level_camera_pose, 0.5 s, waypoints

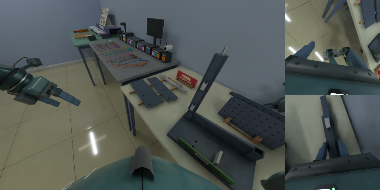R 659 411 350, -21 86 46, 91 0 42, 34. L -294 267 251, 34 91 25, 93 -29 -21, 110. Base. Head 0 42. Camera 400, 0 67 74, 100 0 0
R665603338479586546591500542034 L426567313534591525593471479110 B500500500 E500500

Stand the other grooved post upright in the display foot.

R664598337479587545590500543001 L427567313
